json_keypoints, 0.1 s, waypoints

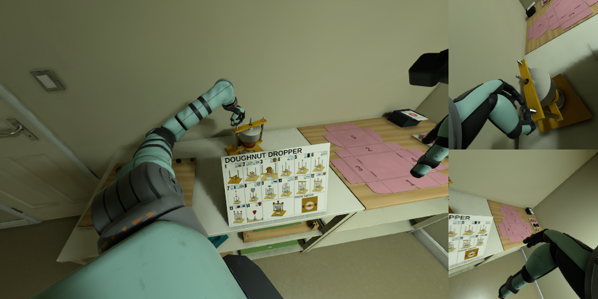R 406 10 482, 0 0 -100, 100 0 0, 81, tips 13 -10 103, 18 89 104, 3 90 105. L 474 514 247, -12 3 -99, -98 -14 12, 9, tips 15 -24 91, 15 -52 92, 5 -37 55. Base. Head 52 41. Camera 72 69 655, 42 59 -69, 79 -61 -4
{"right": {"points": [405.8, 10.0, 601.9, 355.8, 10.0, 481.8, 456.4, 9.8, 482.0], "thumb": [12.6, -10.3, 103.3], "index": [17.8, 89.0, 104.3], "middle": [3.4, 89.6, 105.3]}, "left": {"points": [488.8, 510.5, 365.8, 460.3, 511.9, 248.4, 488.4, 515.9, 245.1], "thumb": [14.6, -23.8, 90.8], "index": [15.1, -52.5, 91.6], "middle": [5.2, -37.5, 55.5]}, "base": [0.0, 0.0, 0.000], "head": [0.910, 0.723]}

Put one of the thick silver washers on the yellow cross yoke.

{"right": {"points": [405.9, 10.4, 602.0, 355.4, 10.3, 482.1, 456.0, 10.3, 481.9]}, "left": {"points": [491.5, 506.9, 364.5, 464.8, 509.2, 247.1, 484.4, 512.0, 244.4], "thumb": [14.7, -26.9, 89.9], "index": [15.8, -48.4, 89.6], "middle": [5.2, -36.6, 55.6]}, "base": [-0.1, 0.0, 0.000], "head": [0.901, 0.719]}
